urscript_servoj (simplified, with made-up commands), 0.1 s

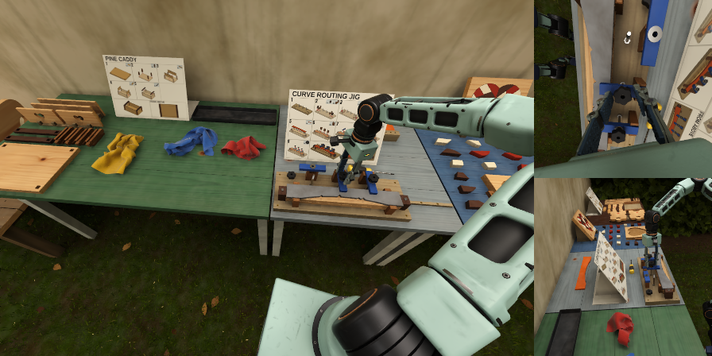R joints 42 60 65 100 -62 63 -77, 537 9 917, 0 0 -100, 85 52 0, 46. Torso joints 400. Base. Camera -8 155 1529, 58 16 -80, 27 -96 0
servoj([0.7389, 1.0487, 1.1266, 1.7533, -1.0759, 1.0923, -1.3446])
rq_move(170)
set_torso([0.400])
set_base([0.000, 0.000, 0.0000])

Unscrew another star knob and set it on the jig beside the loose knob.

servoj([0.6984, 0.9862, 1.0441, 1.7532, -0.9989, 1.0303, -0.8733])
